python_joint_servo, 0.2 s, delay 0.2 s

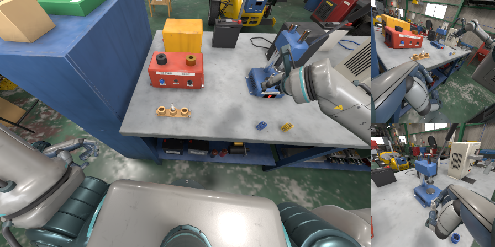R joints 113 80 87 134 27 102 -89, 518 -253 1103, 51 33 -79, 53 -85 -1, 0, tips 18 36 104, 19 58 104, 7 33 70, -8 29 64, -17 31 57. L joints 153 22 -70 126 77 -115 -73, 184 332 994, -37 -75 -55, -89 45 -1, 8, tips 18 -29 104, 18 -67 105, 7 -36 86, -8 -32 78, -18 -32 70. Torso joints 790. Camera 117 7 1430, 50 6 -86, 11 -99 0
right.servo_j([1.980, 1.402, 1.511, 2.338, 0.467, 1.787, -1.548])
right.gripper.move(0.000)
right.move_thumb(0.018, 0.036, 0.104)
right.move_index(0.019, 0.058, 0.104)
right.move_middle(0.007, 0.033, 0.070)
right.move_ring(-0.008, 0.029, 0.064)
right.move_little(-0.017, 0.031, 0.057)
left.servo_j([2.676, 0.393, -1.218, 2.194, 1.344, -2.011, -1.277])
left.gripper.move(0.008)
left.move_thumb(0.018, -0.029, 0.104)
left.move_index(0.018, -0.067, 0.105)
left.move_middle(0.007, -0.036, 0.086)
left.move_ring(-0.008, -0.032, 0.078)
left.move_little(-0.018, -0.032, 0.070)
torso.move(0.790)

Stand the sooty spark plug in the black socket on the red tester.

right.servo_j([1.959, 1.042, 1.534, 2.196, 0.421, 1.891, -1.427])
right.move_thumb(0.018, 0.040, 0.101)
right.move_index(0.020, 0.052, 0.101)
right.move_little(-0.016, 0.031, 0.058)
left.servo_j([2.678, 0.392, -1.219, 2.194, 1.344, -2.012, -1.275])
left.gripper.move(0.007)
left.move_index(0.017, -0.067, 0.104)
left.move_ring(-0.008, -0.031, 0.078)
left.move_little(-0.018, -0.032, 0.071)
